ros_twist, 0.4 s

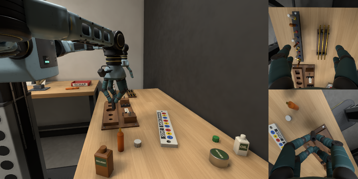R 439 -231 144, 1 -1 -100, -84 54 -1, 10, tips 19 -13 131, 19 13 131, -19 5 130, -19 -5 130. L 522 303 152, 0 0 -100, 100 0 0, 112, tips 19 66 131, 19 -66 131, -19 -66 131, -19 66 131. Base. Camera 429 -747 309, 16 96 -25, 99 -17 -1

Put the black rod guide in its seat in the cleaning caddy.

right_twist: {linear: {x: -0.035, y: 0.121, z: -0.134}, angular: {x: 0.00, y: 0.00, z: 0.51}}
right_gripper: {position: 0.000}
right_thumb: {thumb_x: 0.000, thumb_y: 0.000, thumb_z: 0.000}
right_index: {index_x: 0.000, index_y: 0.000, index_z: 0.000}
right_middle: {middle_x: 0.000, middle_y: 0.000, middle_z: 0.000}
right_ring: {ring_x: 0.000, ring_y: 0.000, ring_z: 0.000}
left_twist: {linear: {x: 0.000, y: 0.002, z: -0.001}, angular: {x: 0.00, y: 0.00, z: 0.00}}
left_gripper: {position: 0.112}
left_thumb: {thumb_x: 0.000, thumb_y: 0.000, thumb_z: 0.000}
left_index: {index_x: 0.000, index_y: 0.000, index_z: 0.000}
left_middle: {middle_x: 0.000, middle_y: 0.000, middle_z: 0.000}
left_ring: {ring_x: 0.000, ring_y: 0.000, ring_z: 0.000}
cmd_vel: {linear: {x: 0.000, y: 0.000}, angular: {z: 0.000}}
